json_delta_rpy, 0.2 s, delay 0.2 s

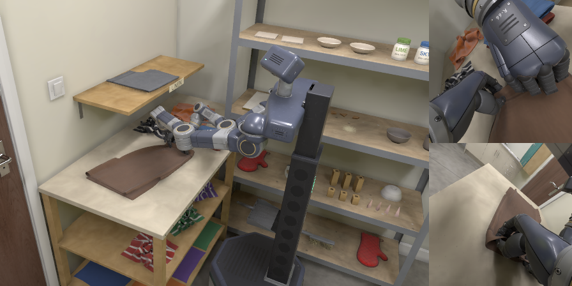R 487 -37 818, 2 13 -99, 12 98 14, 0, tips 16 46 120, 22 58 124, 4 55 123, -13 55 121, -28 57 109. L 597 -49 816, 1 12 -99, 7 99 12, 0, tips 16 -44 121, 21 -58 125, 4 -56 124, -13 -54 122, -28 -56 110. Base. Camera -229 1429 1837, 31 -80 -50, -91 -40 7

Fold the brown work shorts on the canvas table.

{"right": {"position": {"x": -0.3, "y": 10.0, "z": 16.4}, "rotation": {"roll": -2.0, "pitch": -5.3, "yaw": 0.0}, "thumb": {"thumb_x": -0.3, "thumb_y": 1.2, "thumb_z": -0.1}, "index": {"index_x": -0.6, "index_y": -1.9, "index_z": -0.5}, "ring": {"ring_x": 0.0, "ring_y": -1.0, "ring_z": 0.1}, "little": {"little_x": 0.9, "little_y": -2.0, "little_z": 0.0}}, "left": {"position": {"x": 0.2, "y": 7.7, "z": 16.6}, "rotation": {"roll": -2.4, "pitch": -5.3, "yaw": 0.0}, "thumb": {"thumb_x": -0.5, "thumb_y": -1.4, "thumb_z": 0.1}, "index": {"index_x": 0.5, "index_y": 0.9, "index_z": 0.3}, "little": {"little_x": 0.0, "little_y": 1.1, "little_z": 0.0}}}
